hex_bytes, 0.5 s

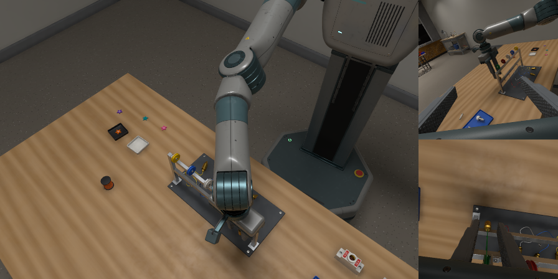R 34 805 314, 7 99 8, -74 0 68, 36. L 441 581 295, -96 27 -1, 4 18 98, 128. Camera 927, -4 79 61, 100 5 0

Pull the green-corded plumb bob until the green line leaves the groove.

7FE8068BB80A8097FCC06800800800800800800000
